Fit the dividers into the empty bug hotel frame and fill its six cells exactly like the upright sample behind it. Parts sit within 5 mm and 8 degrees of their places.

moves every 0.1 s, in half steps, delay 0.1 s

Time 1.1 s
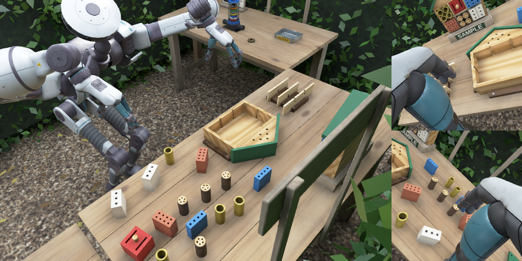C543 R421658440500600500588500452119t521486652i530630654m506630655e286625436 L516674552500600500413500549119t522514652i530370654m506370654e498668670

hold
L510504499t500497501i500503501m500504500
L524508497t500493501i500507501m500507500
L550516496500502500500t500490501i500510501m500510500
L575524493500506500500t500490500i500510500m500510500
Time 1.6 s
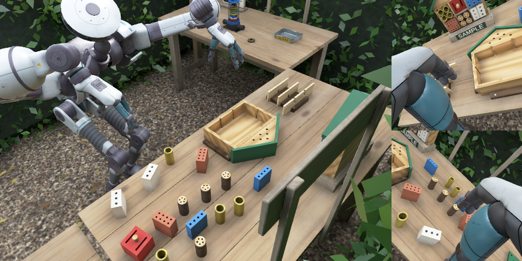C543 R421658440500600500588500452119t521486652i530630654m506630655e286625436 L521675551500600500413500549108t522506653i530378655m506377654e498669669

L592532491500508500500t500490500i500509500m500511500
L602536489500510500500t500490500i500510500m500511500e504518493
L604536488498510499500t500489500i500510500m500511500e505516487
L604534488499510497500t500489500i500510500m500511500e507518483
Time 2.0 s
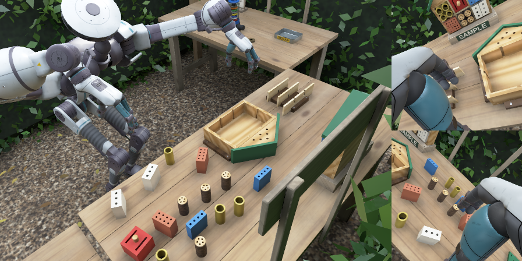C543 R421658440500600500588500452119t521486652i530630654m506630655e286625436 L539681549499600501416499554085t522495653i530390655m506389654e499673668

L605534491499512497500t500489500i500510500m500511500e508518481
L606538489499512497500t500489500i500511500m500511500e510518474
L606536489499510497500t500490500i500511500m500510500e511516467
L604536488499510497500t500491500i500511500m500510500e512514461
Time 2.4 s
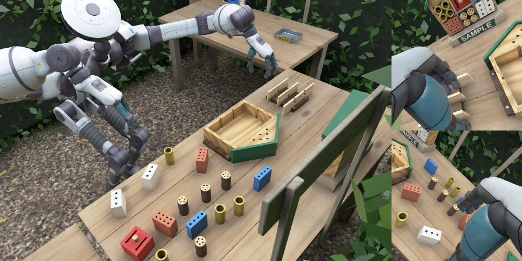C543 R421658440500600500588500452119t521486652i530630654m506630655e286626436 L561689546499600501421499561058t522482653i530403655m506404655e501676663

L604536488499512497500t500491500i500511500m500511500e513512455
L604536488499512497500t500491500i500511500m500511500e514510449
L603538490499510497500t500490500i500506500m500505500e515508444
L602544489499510497500t500491500i500506500m500505500
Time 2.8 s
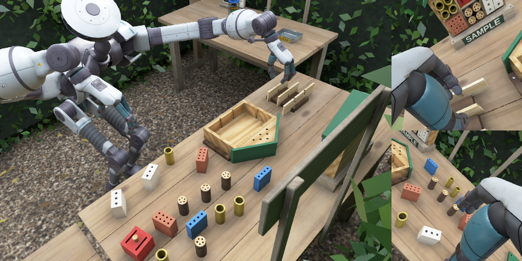C543 R421659440500600500588500452119t521486652i530630654m506630655e286625436 L583696544499600501426499568033t522470653i530417655m506417655e504678652

L595548488499510497500t500499499i500504499m500502499
L585554490499508497500t500492498i500510498m500506499
L568548492499506497500t499499500i500501500m500502500
L548536496t500497500i500501500m499500500
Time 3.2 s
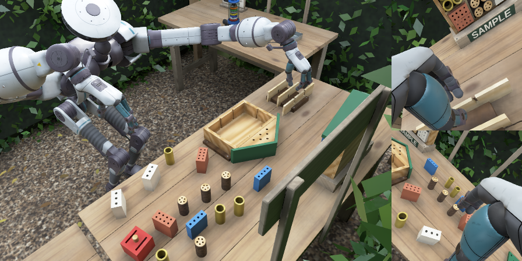C543 R421658440500600500588500452119t521486652i530630654m506630655e286626437 L603707541499600500431499573019t522463652i530425654m506422654e506681638

L526520498t501492498i500504498m500502499
Lt500502500i500498500m500499500
L501500498t500502501m500500501
Lm500499501
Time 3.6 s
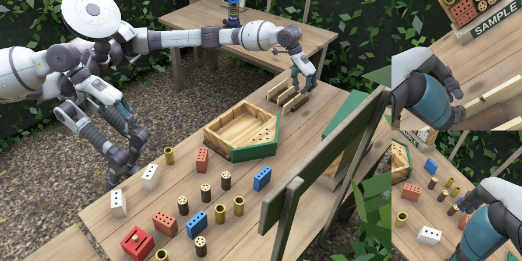C543 R421658440500600500588500452119t521486652i530630654m506630655e286626436 L608710541500600500432500573019t522462652i530423654m506421654e507682632

hold
hold
L498510499
L496520498
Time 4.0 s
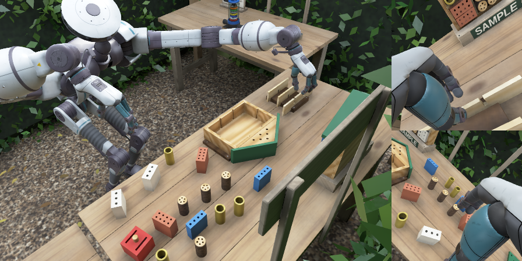C543 R421658440500600500588500452119t521486652i530630654m506630655e286626436 L608711541500600500432500573020t522462653i530422654m506421654e507682632

L496534498
L498542499e497516510
L500540500e498512508
L502528501500502500500t500498500i500501500m500502500
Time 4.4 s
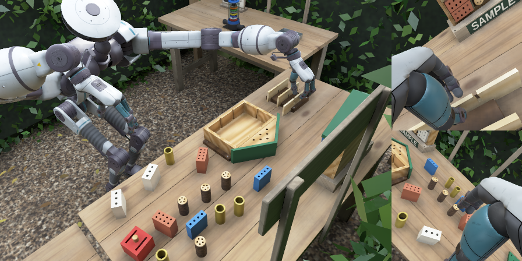C543 R421658440500600500588500452119t521486652i530630654m506630655e286626436 L607718540500600500432500573020t522462653i530422654m506421654e507685633

L499518502t500495500i500504500m500505500
L500508500m500505500
Lt500496500i500504500m500505500
Lt500496500i500504500m500505500
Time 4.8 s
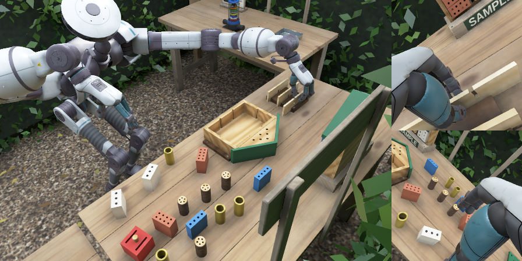C543 R421658440500600500588500452119t521486652i530630654m506630655e286626436 L607721541500600500432500574011t522458653i530426654m506427655e506687634

Lt500496500i500504500m500505500
L500500500t499496500i500504500m500505500
Lt499501500i500504500m500500499
Lt500498499i500501500m500502499
